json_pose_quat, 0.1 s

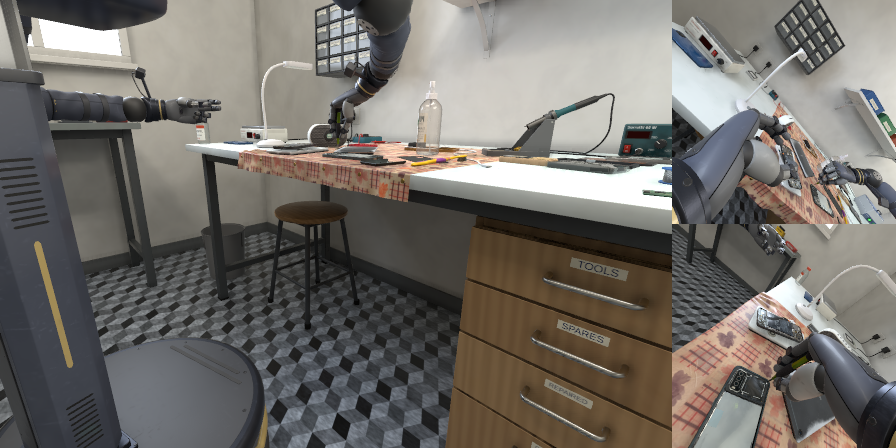R 582 -160 820, 3 17 -98, 22 96 18, 5, tips 15 36 124, 24 56 126, 7 55 126, -10 41 59, -21 41 54. L 471 229 904, 29 -96 0, -96 -29 0, 35, tips 15 -22 124, 24 -72 125, 6 -72 125, -10 -40 66, -22 -39 59. Base. Camera -283 -670 856, 82 49 -29, 52 -86 0
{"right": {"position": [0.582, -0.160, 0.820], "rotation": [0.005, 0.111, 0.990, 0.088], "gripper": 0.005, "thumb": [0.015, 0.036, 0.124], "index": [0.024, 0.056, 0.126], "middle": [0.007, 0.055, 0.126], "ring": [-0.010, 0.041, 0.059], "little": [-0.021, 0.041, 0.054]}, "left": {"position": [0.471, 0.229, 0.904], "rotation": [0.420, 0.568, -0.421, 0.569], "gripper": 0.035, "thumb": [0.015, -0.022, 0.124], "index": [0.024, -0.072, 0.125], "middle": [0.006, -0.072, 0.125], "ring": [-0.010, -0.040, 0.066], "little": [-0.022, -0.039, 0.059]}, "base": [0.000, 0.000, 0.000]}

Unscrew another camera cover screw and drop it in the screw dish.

{"right": {"position": [0.582, -0.160, 0.819], "gripper": 0.000, "thumb": [0.016, 0.040, 0.123], "index": [0.023, 0.052, 0.125], "middle": [0.007, 0.054, 0.125], "ring": [-0.010, 0.041, 0.061], "little": [-0.021, 0.040, 0.056]}, "left": {"thumb": [0.016, -0.022, 0.124], "index": [0.024, -0.071, 0.125], "little": [-0.021, -0.039, 0.059]}}
